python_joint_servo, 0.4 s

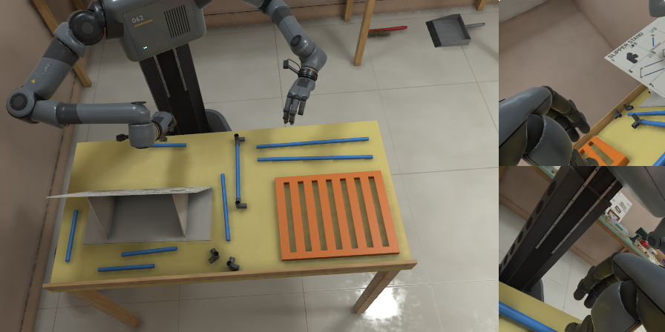R joints 33 67 -47 129 113 -82 -87, 317 -124 877, -9 14 -99, -81 57 15, 29, tips 17 24 123, 26 70 125, 6 70 125, -13 41 66. L joints -18 44 11 124 100 -43 -52, 497 265 929, 45 -45 -77, -55 54 -64, 32, tips 17 -22 124, 26 -71 125, 6 -70 125, -13 -40 67. Torso joints 653. Base. Camera 1222 -150 2051, -48 17 -86, 43 90 -6
right.servo_j([0.576, 1.168, -0.822, 2.253, 1.976, -1.428, -1.510])
right.gripper.move(0.029)
right.move_thumb(0.017, 0.024, 0.123)
right.move_index(0.026, 0.070, 0.125)
right.move_middle(0.006, 0.070, 0.125)
right.move_ring(-0.013, 0.041, 0.066)
left.servo_j([-0.317, 0.767, 0.200, 2.156, 1.753, -0.754, -0.912])
left.gripper.move(0.032)
left.move_thumb(0.017, -0.022, 0.124)
left.move_index(0.026, -0.071, 0.125)
left.move_middle(0.006, -0.070, 0.125)
left.move_ring(-0.013, -0.040, 0.067)
torso.move(0.653)
base.move(0.000, 0.000, 0.000)

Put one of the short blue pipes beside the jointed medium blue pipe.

right.servo_j([0.557, 1.215, -0.898, 2.320, 1.800, -1.466, -1.567])
right.gripper.move(0.030)
right.move_index(0.026, 0.070, 0.124)
right.move_middle(0.006, 0.070, 0.124)
